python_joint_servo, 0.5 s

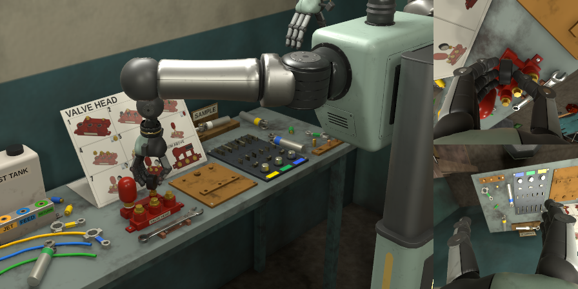R joints 151 36 -132 110 -75 43 62, 476 -241 396, 0 0 -100, 0 100 0, 126, tips 0 -75 145, 23 74 147, 0 74 147, -23 74 147. L joints 95 53 -112 95 -71 -2 165, 540 355 79, 5 4 -100, -83 -55 -6, 24, tips 0 22 145, 23 -20 147, 0 -20 147, -23 -20 146. Torso joints 784. Base. Camera -693 1105 873, 70 -57 -43, -64 -77 -3
right.servo_j([2.639, 0.621, -2.307, 1.917, -1.305, 0.757, 1.078])
right.gripper.move(0.126)
right.move_thumb(0.000, -0.075, 0.145)
right.move_index(0.023, 0.074, 0.147)
right.move_middle(0.000, 0.074, 0.147)
right.move_ring(-0.023, 0.074, 0.147)
left.servo_j([1.661, 0.928, -1.961, 1.660, -1.237, -0.037, 2.885])
left.gripper.move(0.024)
left.move_thumb(0.000, 0.022, 0.145)
left.move_index(0.023, -0.020, 0.147)
left.move_middle(0.000, -0.020, 0.147)
left.move_ring(-0.023, -0.020, 0.146)
torso.move(0.784)
base.move(0.000, 0.000, 0.000)

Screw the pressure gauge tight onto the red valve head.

right.servo_j([2.638, 0.623, -2.307, 1.920, -1.304, 0.756, 1.080])
left.servo_j([1.656, 0.935, -1.972, 1.661, -1.208, -0.040, 2.693])
left.gripper.move(0.004)
left.move_thumb(0.000, 0.018, 0.144)
left.move_index(0.023, -0.016, 0.146)
left.move_middle(0.000, -0.015, 0.146)
left.move_ring(-0.023, -0.016, 0.146)
